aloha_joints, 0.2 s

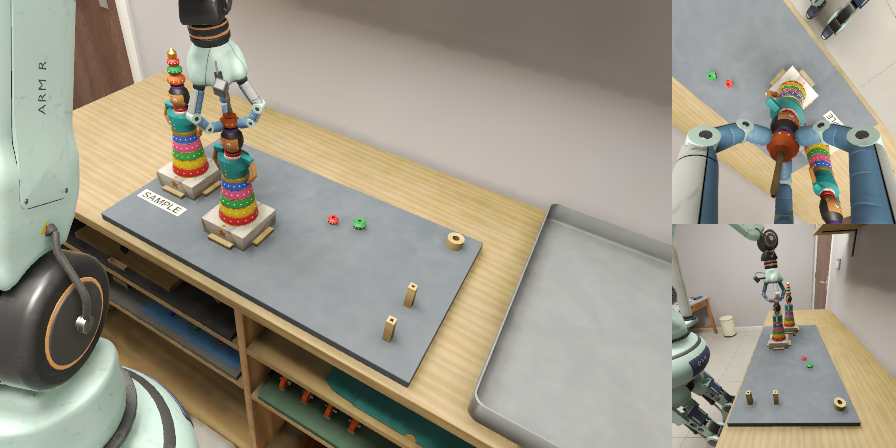R joints -22 12 107 -10 52 -78, 426 149 253, 8 -7 -99, -27 96 -9, 28, tips 0 -23 132, 18 11 131, -19 11 132. Torso joints 286. Base. Camera -107 -354 678, 66 35 -67, 52 -85 7
[-0.391, 0.212, 1.869, -0.181, 0.904, -1.354, 0.20, 0.000, -0.023, 0.132, 0.018, 0.011, 0.131, -0.019, 0.011, 0.132, 0.286, 0.000, 0.000, 0.000]

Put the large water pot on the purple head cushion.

[-0.391, 0.212, 1.868, -0.181, 0.904, -1.354, 0.09, 0.000, -0.021, 0.131, 0.016, 0.010, 0.130, -0.016, 0.009, 0.130, 0.286, 0.000, 0.000, 0.000]
